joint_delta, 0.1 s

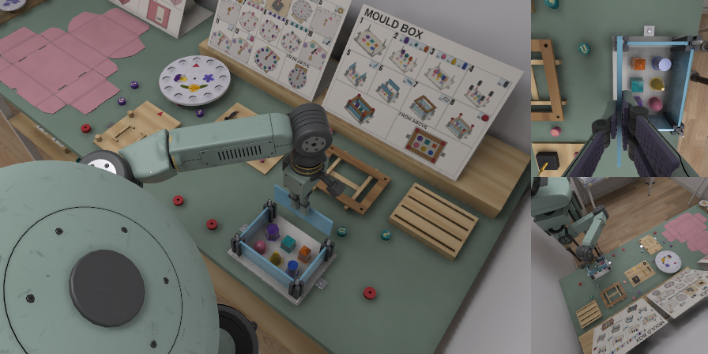R joints -94 107 72 120 67 96 46, 563 193 158, 1 0 -100, -97 -25 -1, 4. Torso joints 618. Base. Camera 188 -180 987, 35 47 -81, 80 -60 0

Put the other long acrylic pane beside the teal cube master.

R495486521515519488498496 B500500500
